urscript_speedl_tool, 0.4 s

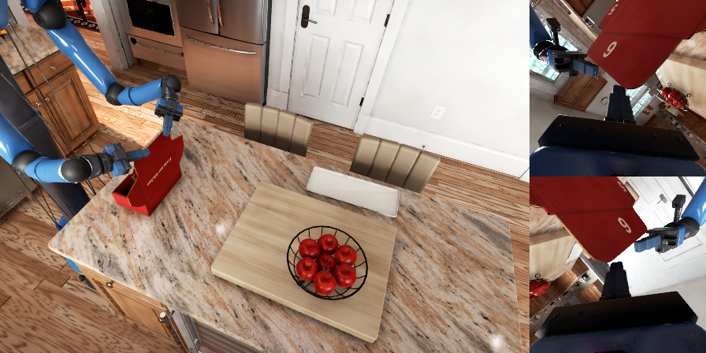R -384 796 806, 70 28 65, -48 -49 73, 0. L -333 799 924, 5 28 -96, 85 49 19, 0. Base. Camera 1123, 3 75 67, 100 -4 0

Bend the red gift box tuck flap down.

speedl(in_tool([-0.003, -0.001, 0.019, 0.00, 0.00, 0.01]), a=5) # right
rq_move(255) # right
speedl(in_tool([-0.001, 0.000, 0.010, 0.00, 0.00, 0.00]), a=5) # left
rq_move(255) # left
set_base([0.000, 0.000, 0.000])
